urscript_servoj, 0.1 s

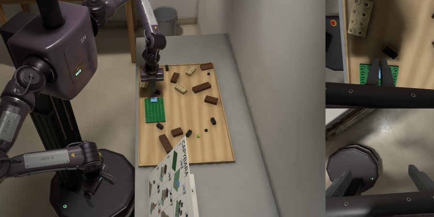R joints 53 77 -84 124 -69 -23 132, 306 -298 68, 0 0 -100, 0 -100 0, 110. L joints 82 82 -121 126 -57 -23 62, 275 317 54, 0 0 -100, 91 42 0, 4. Torso joints 780. Base. Camera 824 -846 1286, -27 63 -73, 93 37 -3
servoj([0.9307, 1.3462, -1.4670, 2.1630, -1.1969, -0.3970, 2.3048]) # right
rq_move(0) # right
servoj([1.4278, 1.4323, -2.1141, 2.2047, -0.9989, -0.4011, 1.0902]) # left
rq_move(247) # left
set_torso([0.780])
set_base([0.000, 0.000, 0.0000])

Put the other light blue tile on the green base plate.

servoj([0.9307, 1.3448, -1.4669, 2.1609, -1.1974, -0.3966, 2.3043]) # right
servoj([1.4347, 1.6530, -2.0915, 2.2242, -1.0170, -0.3704, 0.8332]) # left
rq_move(149) # left
set_base([0.000, 0.000, -0.0002])
